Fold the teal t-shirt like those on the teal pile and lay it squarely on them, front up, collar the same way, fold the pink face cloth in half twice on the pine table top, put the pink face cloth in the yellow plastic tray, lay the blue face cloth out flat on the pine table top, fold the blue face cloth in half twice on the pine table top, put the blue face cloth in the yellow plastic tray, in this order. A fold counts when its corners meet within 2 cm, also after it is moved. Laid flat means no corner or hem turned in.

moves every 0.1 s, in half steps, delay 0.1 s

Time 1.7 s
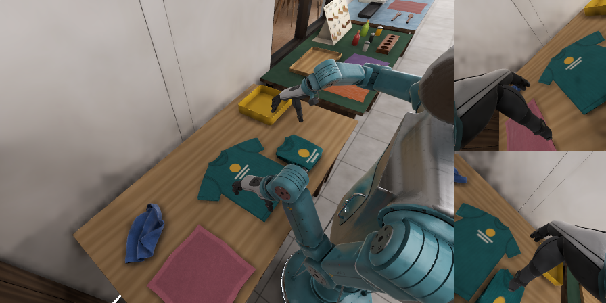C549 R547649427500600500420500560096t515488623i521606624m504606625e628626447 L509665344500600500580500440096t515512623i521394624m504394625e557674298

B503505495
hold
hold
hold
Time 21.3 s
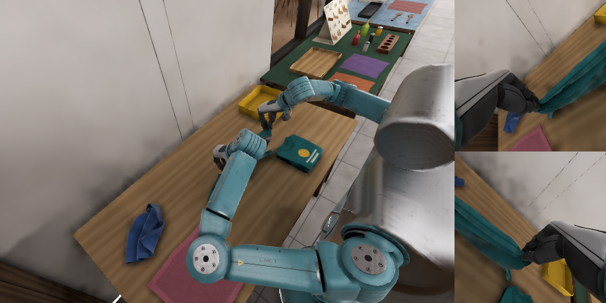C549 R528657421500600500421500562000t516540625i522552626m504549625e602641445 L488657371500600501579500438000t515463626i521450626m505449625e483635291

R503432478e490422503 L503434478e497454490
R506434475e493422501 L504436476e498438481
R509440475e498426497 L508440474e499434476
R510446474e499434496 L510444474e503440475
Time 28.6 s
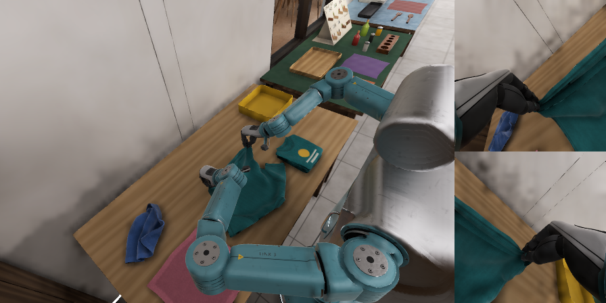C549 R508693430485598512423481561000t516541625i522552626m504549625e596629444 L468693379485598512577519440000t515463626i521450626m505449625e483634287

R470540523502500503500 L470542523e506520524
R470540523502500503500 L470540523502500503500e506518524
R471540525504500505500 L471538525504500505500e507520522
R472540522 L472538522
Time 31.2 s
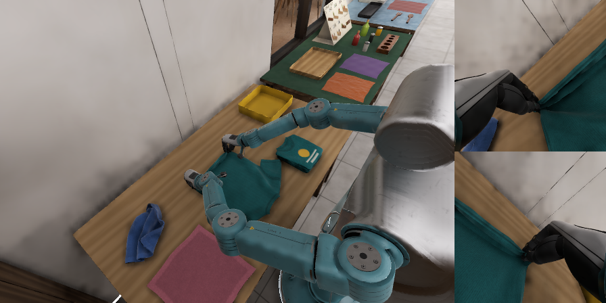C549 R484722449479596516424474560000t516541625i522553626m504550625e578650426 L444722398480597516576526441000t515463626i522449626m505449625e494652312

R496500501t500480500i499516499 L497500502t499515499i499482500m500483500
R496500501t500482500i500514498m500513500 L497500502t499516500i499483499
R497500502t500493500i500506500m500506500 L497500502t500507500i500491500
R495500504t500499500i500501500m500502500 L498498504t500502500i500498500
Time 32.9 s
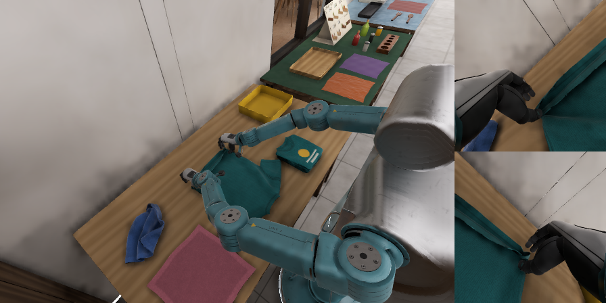C549 R482722450479596516424474560032t515523624i521570625m504570625e577651423 L443722399480597516576526441032t515477624i521430625m504430625e495652315

R511500494 L511502494 B506501500
R514500492 L513502490 B508501500
R516500488 L517500489 B509501499
R519500488 L519500488 B511502499
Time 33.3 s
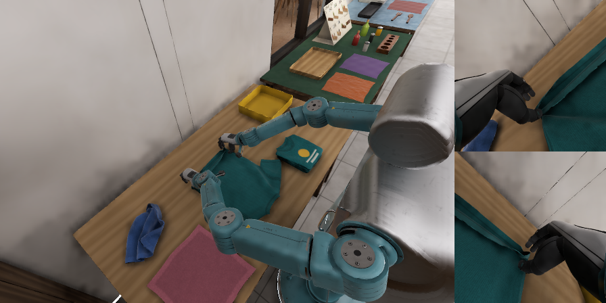C549 R482722450479596516424474560032t515523624i521570625m504570625e577650428 L443722399480597517576526441032t515477624i521430625m504430625e491652313

R520500487 L523500487e487492480 B512502499
R522500486 L522500483 B513502500
R526500485 L525500483 B514502500
R526500485499498498500e519490518 L528500484 B515502499
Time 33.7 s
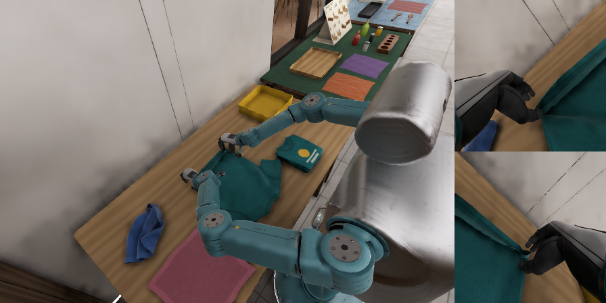C549 R482722450479596517424474560032t515523624i521570625m504570625e576650435 L443722399480596517576526441032t515477624i521430625m504430625e484651312

R525500483e515490516 L528502484 B516502499
R526500482e518494516 L526502482 B516503499
R526502482e519498515 L526500482 B515503499
R526500485e518498514 L525498483 B514502499
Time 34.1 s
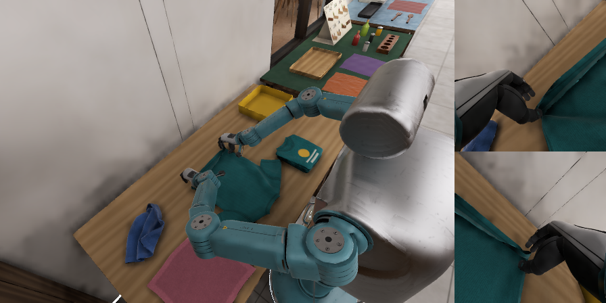C549 R482722450480597516424474559032t515523624i521570625m504570625e575648442 L443722400480597517576526440032t515477624i521430625m504430625e476651310

R526500485e517500512 L526500485 B514502499
R523502487500500500500e516500510 L525502486 B513502499
R519502485e512500509 L520502487500498500500 B512502500
R519500488 L517500486 B510501500
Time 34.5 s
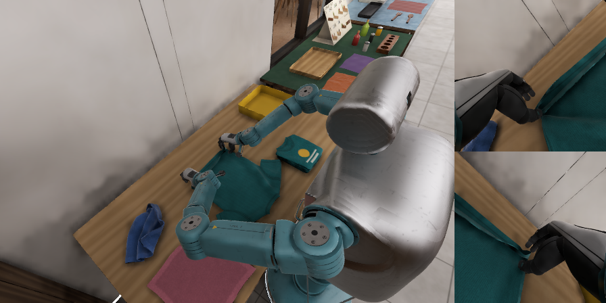C549 R482722450480597516424474560032t515523624i521570625m504570625e573648448 L443722400480597517576526440032t515477624i521430625m504430625e470652310

R515498490 L515498490 B508501500
R512500493 L513498495 B507501499
R508500494 L511500494 B505501499
R506502498 B503500500
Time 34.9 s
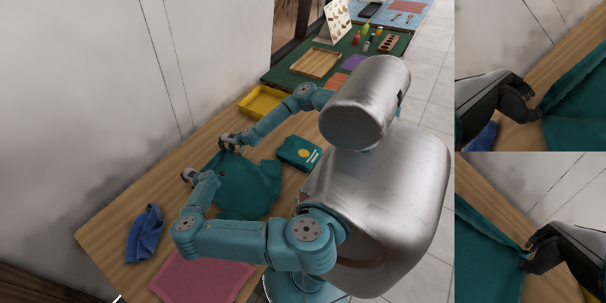C549 R482722450480597516424474560032t515523624i521570625m504570625e572648451 L443721400480596517576526441032t515477624i521430625m504430625e466652310

R504500499 L503500498
L502500499
hold
hold
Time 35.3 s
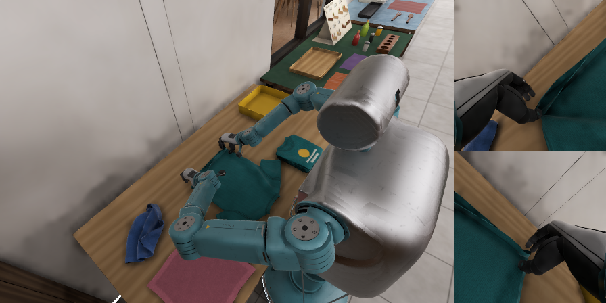C549 R483722450480597516424474560032t515523624i521570625m504570625e572648452 L443722400480596516576526441032t515477624i521430625m504430625e465652310

hold
hold
hold
hold
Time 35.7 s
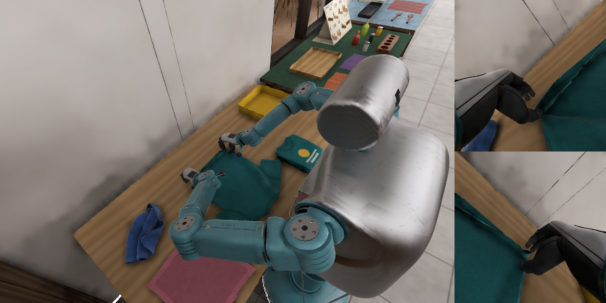C549 R483722450480597516424474560032t515523624i521570625m504570625e572648452 L443722400480597516576526441032t515477624i521430625m504430625e465652310

hold
hold
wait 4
R499500496 L512498496
R499502493 L522496493
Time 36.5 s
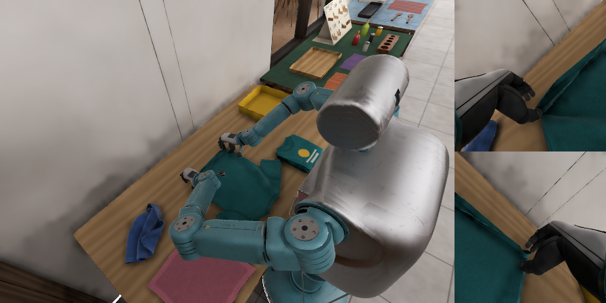C549 R483722450480597516424474560032t515523624i521570625m504570625e572648452 L443722400480597516576526441032t515477624i521430625m504430625e465652310

R498502491 L522498493
R497502492 L517500499
R493506495 L511504504
R495508497 L505508509
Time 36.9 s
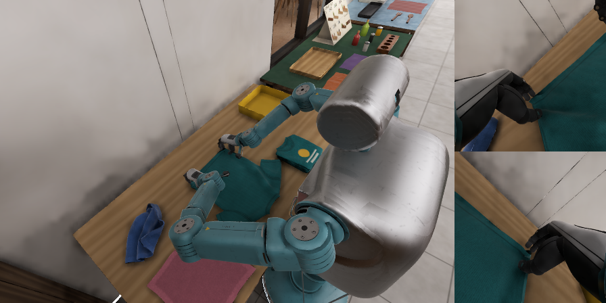C549 R482722448480597516424474560032t515523624i521570625m504570625e571649451 L447721399480596516576526441032t515477624i521430625m504430625e465653309

R493508498 L499512508
R492506499 L497512510
R493504501 L493508511
R494502505 L490502510
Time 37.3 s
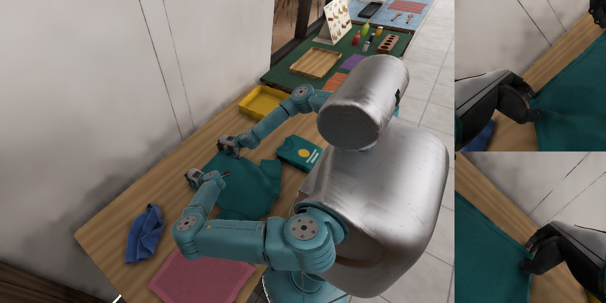C549 R480724448480597516424474560032t515523624i521570625m504570625e570650450 L447724401480597516576526441032t515477624i521430625m504430625e466654311

R490500510 L486500508
R489500511 L483500511
R484500512 L480500513
R483500514 L481498515
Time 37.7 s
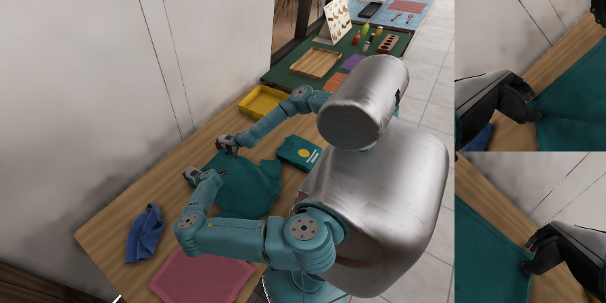C549 R478724450480597516424474560032t515523624i521570625m504570625e569650449 L444724403480597516576526441032t515477624i521430625m504430625e467655313

R482500516 L480498516e502492519
R482500516 L478500515
R482498516 L478500515
R483500514 L478500515
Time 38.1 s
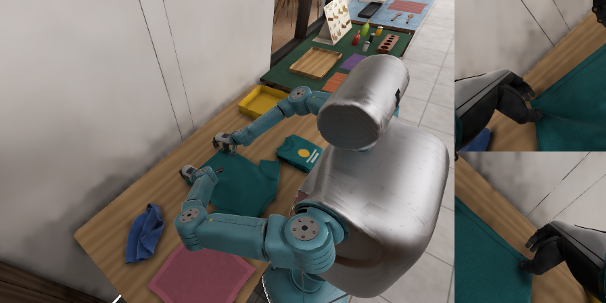C549 R474724453480597516424474560032t515523624i521570625m504570625e567650447 L440724406480597516576526441032t515477624i521430625m504430625e468654316

R483500514 L478500515
R486500514 L481500512498500501500
R487500513 L483500511
R490498510e491494495 L485498510
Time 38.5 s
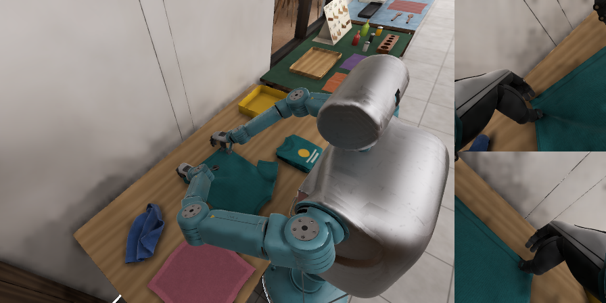C549 R471724456480597516424474560032t515523624i521570625m504570625e564651445 L435724409479597516576526441032t515477624i521430625m504430625e469654320

R493492508e492490499 L488492507
R492484506 L488486504
R495474507 L490474503
R497464505 L490464503
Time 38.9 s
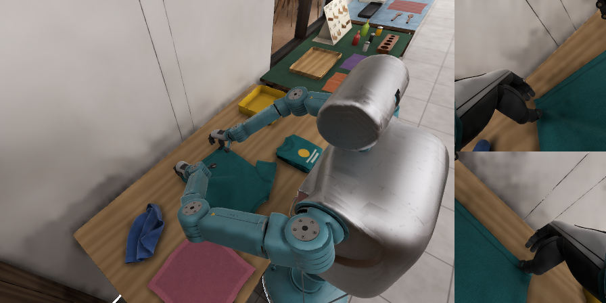C549 R469721458480597516424474560032t515523624i521570625m504570625e563649445 L433722410479597516576526440032t515477624i521430625m504430625e469653321

R498458504 L491458502
R498458504 L493458501e488470494
R498474501 L494472499
R498490501
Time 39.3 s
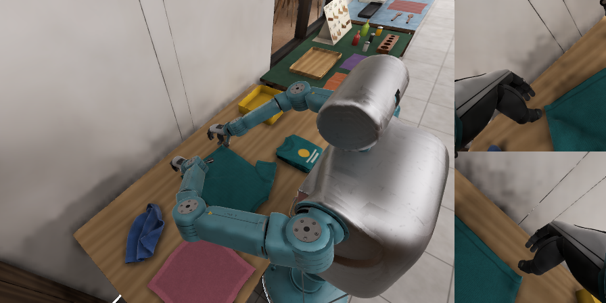C549 R469713459480597516424474560032t515523624i521570625m504570625e564644448 L431713411479597516576526440032t515477624i521430625m504430625e467648320

hold
hold
R524498476500492497500e517488515 L525498483496510498500
R547496450498486494500e532480528 L548496467493518498500
R558496441498484491500e535482528 L559496459492520496500
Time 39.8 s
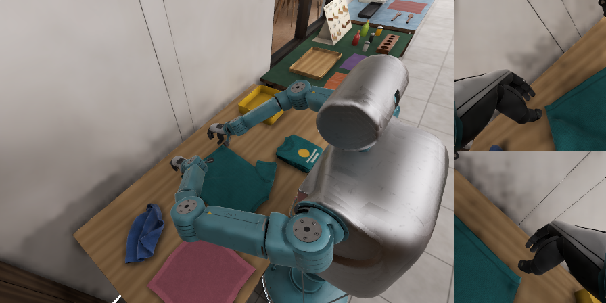C549 R470713457480597516422475558032t515523624i521570625m504570625e565643449 L433713409480597515575525438032t515477624i521430625m504430625e466646318

R555498444498484491500e531486524 L557498460492520496500
R554498445498486491500e529486521 L553498461492520496500
R552498446497486492500e526488517 L553498461492520496500
R550498448497486492500e525490516 L553498461492520496500
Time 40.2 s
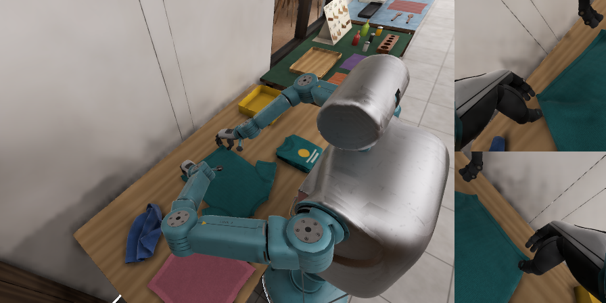C549 R483712445484598513415480549032t515523624i521570625m504570625e572639454 L445712401484598512565520426032t515477624i521430625m504430625e462643308

R550498448497486492500e520492512 L552498462492518496500
R550500450497486492500e519492511 L549500462493518495500
R547500453497486492500 L547498463493518495500
R545500454497486492500 L546498464493518495500
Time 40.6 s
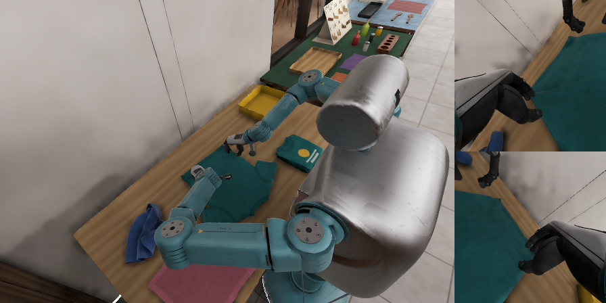C549 R494711433488599509410485540032t515523624i521570625m504570625e577638457 L456711392488599509554514417032t515477624i521430625m504430625e461640301

R544500455498486494500 L546500464495518497500
R542500457498488494500 L544500465495518497500
R542500457498488494500e508494504 L544500465495516497500
R541500458498488494500e505492503 L542500467495516497500
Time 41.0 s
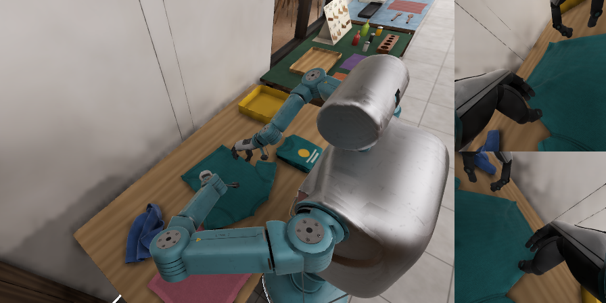C549 R503711424491599506406490531032t515523624i521570625m504570625e581638459 L466711384492599507543510410032t515477624i521430625m504430625e460639294

R540500461498488494500e509498505 L541502468495516497500
R540504461496488495500e508502504 L541504468496516495500
R540506461496488495500 L541506465496516495500
R540510461496488495500 L543510461496516495500e503496478
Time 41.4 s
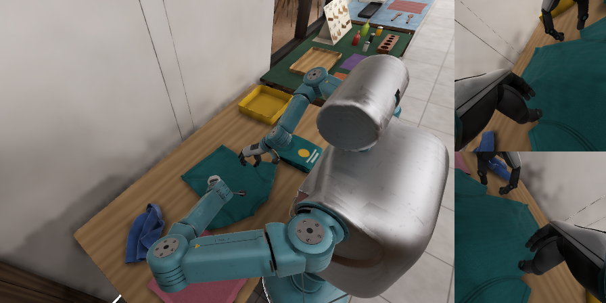C549 R512712415495600504403494523032t515523624i521570625m504570625e582637460 L476712377495600504532506405032t515477624i521430625m504430625e460638289

R542516459498488494500 L543514461495516497500e501496479
R540520461499488496500 L540520461495516497500e504504479
R537524463498490497500 L537524460496516495500e505506478
R532524467498490497500 L533524464498514497500
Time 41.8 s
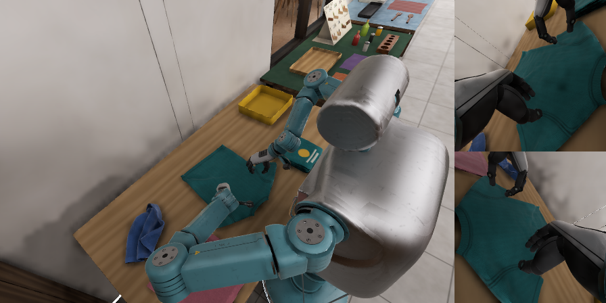C549 R521715406498600502401497514032t515523624i521570625m504570625e583640460 L485715369498600501520502402032t515477624i521430625m504430625e461638284

R529524472498492497500 L528524471498512497500
R522522480498494497500 L521522478499510498500
R514522486 L513522484499506498500
R507520492500498500500 L508520491
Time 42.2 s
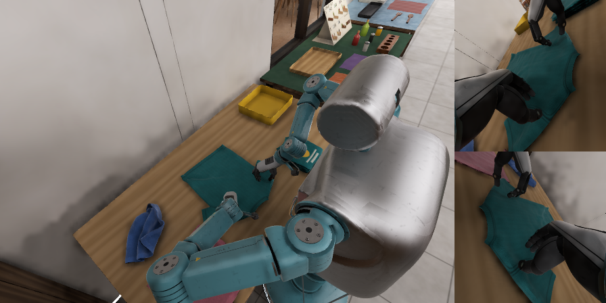C549 R528720400500600500400500508032t515523624i521570625m504570625e584644459 L491720362499600500511500401032t515477624i521430625m504430625e462640280

R505520496 L503518498
R502518499 L503518500
R502518499 L502518499
R500516500 L500516500
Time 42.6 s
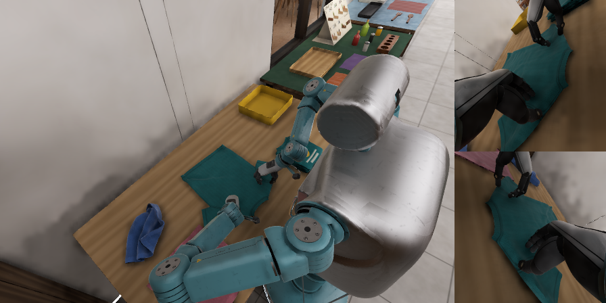C549 R529724399500600500400500507032t515523624i521570625m504570625e584648458 L492724361500600500510500401032t515477624i521430625m504430625e463642280

R500514500 L500516500
R500510500e497502500 L500510500
Re494496499
hold
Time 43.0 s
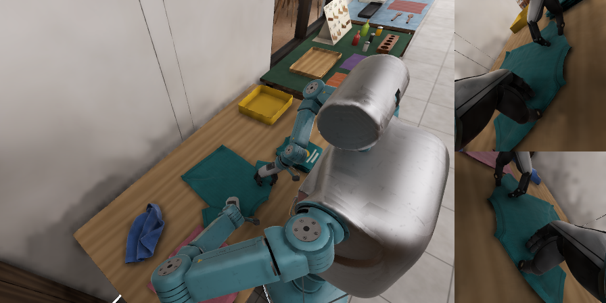C549 R529727399500600500400500507031t515523624i521570625m504570625e584649457 L492727361500600500510500401032t515477624i521431625m504430625e463644280

Lm500500501
R502502499i500499500 L502502499i500499501
R508502497499498498500 L511502494
R515500493m501501500 L520504490500498500500
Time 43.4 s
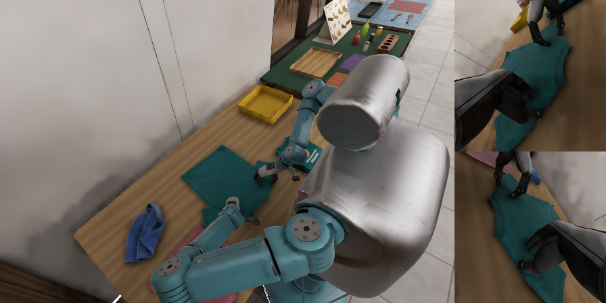C549 R529727399500600500400500507031t515524624i521570625m504570625e584649457 L492726361500600500510500401032t515477624i521431625m504430625e463644280

R519500492500498500500 L523504487500496500500
R521502491500498500500 L524504486i501499500
R521502491500496500500i501500500 L524504486497498500500m500501500
R519500492 L524504486497496500500e501508502
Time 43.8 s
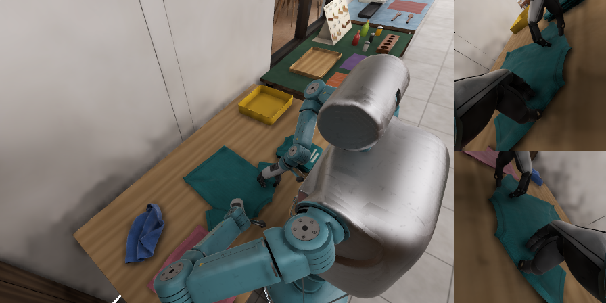C549 R533727397500600500400500505032t515524624i521570625m505570625e585650458 L497726359500600501512501401033t515477624i521430626m504430626e464647278

R519500492500498500500 L526504487
R519502492500498500500m499500500 L526504487499498498500
R519502492500496500500 L524504486499498498500i500500499
R519500492 L524502486500496500500
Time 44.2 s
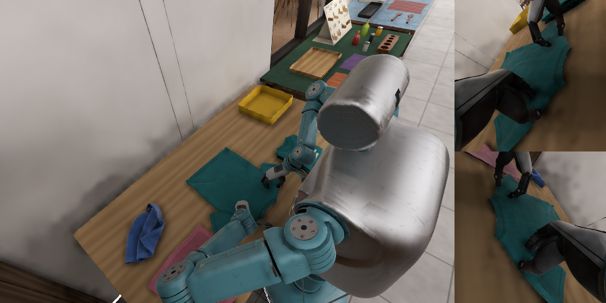C549 R537727395499600500400499503032t515524624i522570625m504570625e588651458 L502727356500600500514500401032t515477624i521429626m504430626e465649278

R519500492500498500500i499499500 L523502487i500501500
R519502492499498498500m500499500 L523502487497498500500
R518502491499496498500 L526502487497498500500t500497500m500502500
R518500491500496500500 L524502489500496500500t501494499i500502499m500503499
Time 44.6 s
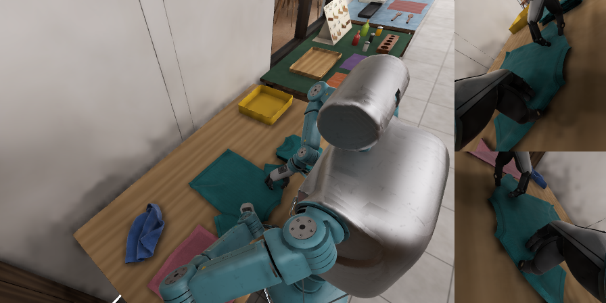C549 R541727393500600500400500501031t515524624i521570625m504570625e590653458 L507727354500600500516500401032t515477624i521430625m504430625e466652277

R519500492m500500501e517514499 L523502487
R519502492500498500500e520516500 L523502487499498498500t500498500i500501500
R519502492500496500500e517512499 L526502487499498498500t500501500i500499500
R519502492 L524500489500496500500i500499501
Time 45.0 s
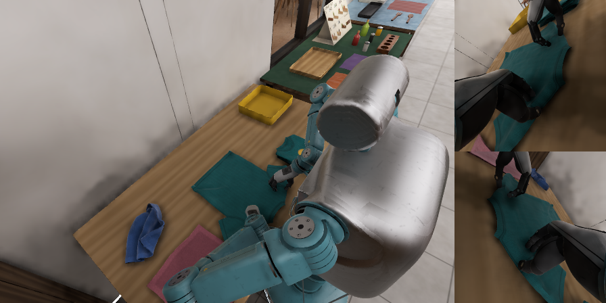C549 R545727392499600500400499499031t515524624i521569625m504570626e593655458 L512727351500600500518500402025t516472624i521432625m504433625e467655277

R519502492502498499500i500501500 L524500489e505514506
R519502492500498497500 L523500490500498500500t500501501m500500501
R511502494499498498500 L512500493t500501501i500499500
hold
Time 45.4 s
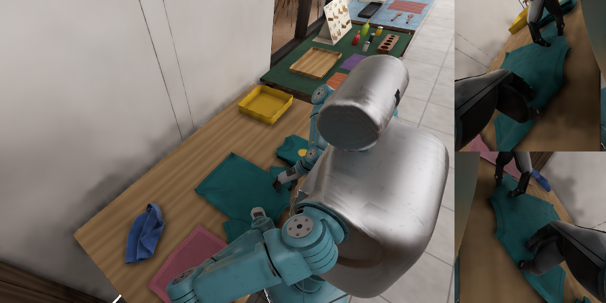C549 R549727390500600500400500497032t515524624i521570625m504570626e595656458 L517727349500600500520500402027t515474624i521431625m504433625e468658277

R502502499m501500499 L500502500i500501500m500501500
Li500501500
Ri501499500
Lm500501500
R498500501t500501500i500498500m500499500 L500500500
R498492504496494495500t500504499i500498499 L497494500498504497500m499500500
R497484505494488492500t501508499i499495499m499498500 L494486499495508494500t500501500m500498500
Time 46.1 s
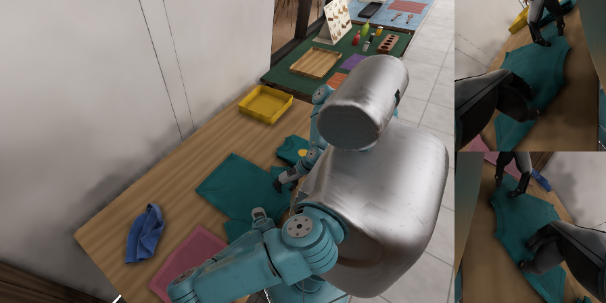C549 R549727390500600500400500497031t515524624i522570625m505570625e596656458 L517727349500600500520500402027t515474624i521431625m504434625e469658277

R490482510495484494500t501510498i500494499m499498500 L487478503496512495500
R486482514498484497500t500507499e510466513 L477476506499516498500m500498500
R481484518498484501500t499494501i500504501m500501500e517474512 L466478509500518500500m500499500
R476484519498484501500t499492502i500505501e510472510 L461482515500520500500
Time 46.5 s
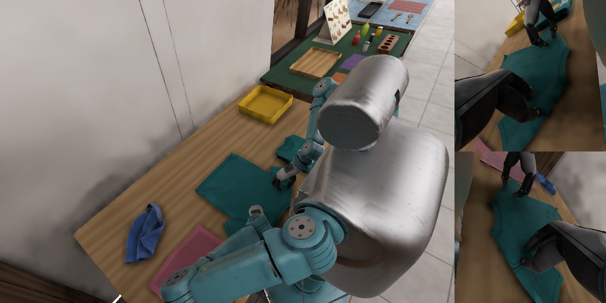C549 R548723392505600497401504486018t516533623i521564624m504568625e596649461 L514723349503600498512498401029t515475624i521431625m504432625e466651276

R473486514500484500500e493468508 L456484522500520500500
R468488508501484502500e478470505 L453486527500520500500
R462490497500484503500e463474498 L448488534500520500500
R453488489500484503500e452476494 L443488540500522500500
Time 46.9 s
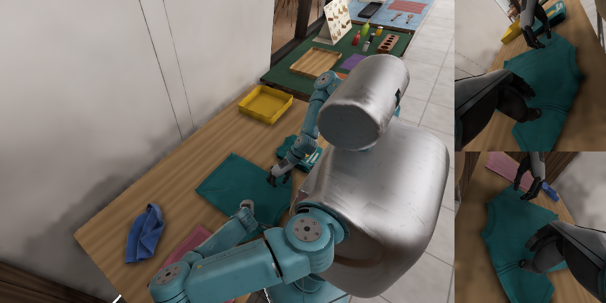C549 R542720395504600497403503474028t515525625i521568625m504569625e595643462 L505719353502600498497498400029t515475624i521431625m504431625e463641276

R446488479501482502500 L436490545503524500500e486448537
R441490473501482502500 L432490546503522500500e490456539
R438490467501484502500 L432490549501522502500e491460543
R438488463501484504500 L436492548501522502500e493456559
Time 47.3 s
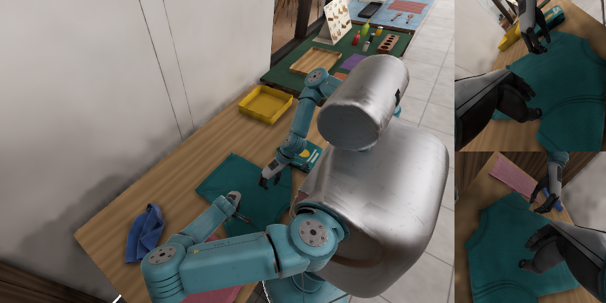C549 R531718391503600498407502462029t515525625i521568625m504569625e583638460 L492717363502600499480499402029t515475624i521431625m504431625e460631283

R440490463501486504500 L439494545501520502500e495464552
R445494462501488502500 L441492541501516502500e499496534
R446496461501490502500 L444494539501516502500
R444494455500490503500 L447496539501518502500
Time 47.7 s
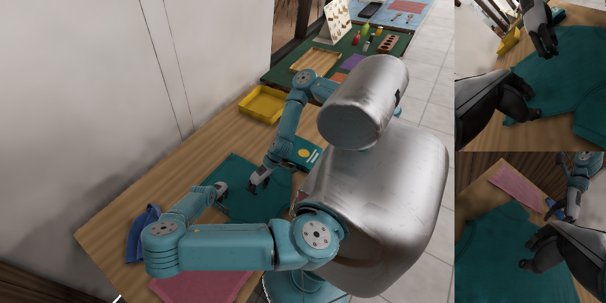C549 R518716383502600499412501453029t515525625i521568625m504569625e568635453 L478715373500600499467500406029t515475624i521431625m504431625e459625294

R446494454500492503500 L450498537500518500500
R450496453501494502500e455508459 L456498532500516500500
R457498455e463518463 L463498527501514502500
R464500454e469520464 L469500525501512502500
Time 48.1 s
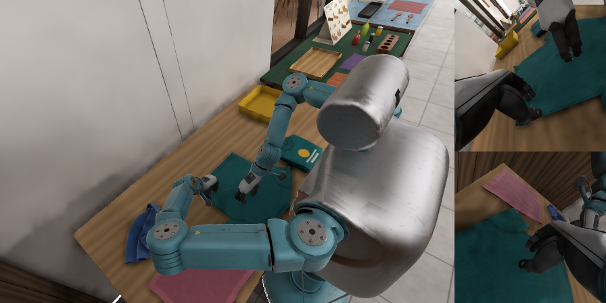C549 R506715373500600500415500447029t515525625i521568625m504569625e557634444 L467714381501600500455500411029t515475624i521431625m504431625e460633297

R465502456e470518462 L470504521500510500500
R468506456e469512461 L472506519500510500500
R468508456e469510458 L474510518501510502500
R470508455e475518459 L475510517501510502500
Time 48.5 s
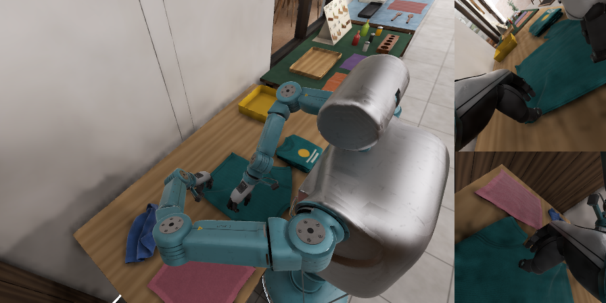C549 R499716363500600500415500447029t515525625i521568625m504569625e550637436 L461714385501600500448500415029t515475624i521431625m504431625e461638303

R471508454e482530461 L477510516500510500500
R474512454e485540461 L478516515498508501500
R474514454e489546460 L480516513498506501500
R474514451e492548458 L483518511500506500500
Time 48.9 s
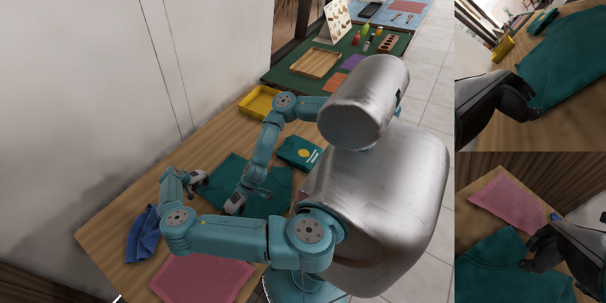C549 R492718354500600500415500447029t515525625i521568625m504569625e545643427 L456717389500600500442500419029t515475624i521431625m504431625e462642310

R478514449e494548454 L486518508500506500500
R482518448e500554452 L491520505
R487516457e503548459 L495516504501502502500
Re504526479 L498508501
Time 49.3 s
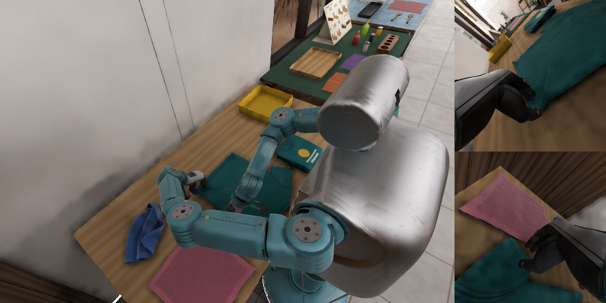C549 R488721343501600500415501447029t515525625i521568625m504569625e544654417 L453721391500600500439500421029t515475624i521431625m504431625e465646316

hold
R498500501
R500500500
R500502500 L500504500
